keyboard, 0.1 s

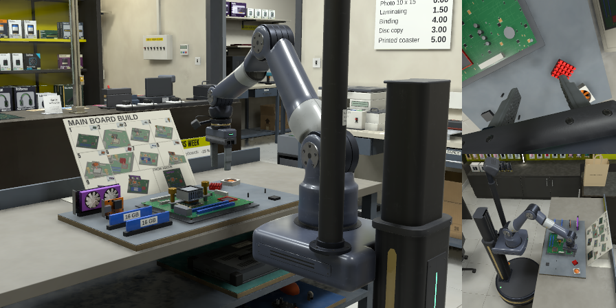R -33 360 1861, 0 100 0, -57 0 82, 64. Base. Camera 469, 0 17 99, 100 0 0

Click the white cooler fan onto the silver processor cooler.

> d5 f5 w21 q4
